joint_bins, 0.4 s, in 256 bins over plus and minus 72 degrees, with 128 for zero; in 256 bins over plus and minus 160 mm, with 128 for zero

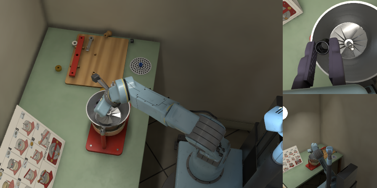R joints -68 24 -94 114 32 43 139, 528 -68 245, 55 -17 -82, -30 -95 0, 19. Torso joints 401. Base. Camera 321 674 1473, 4 -55 -84, -99 -14 4

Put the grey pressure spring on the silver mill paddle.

127 118 125 136 130 119 118 0 128 128 128 128
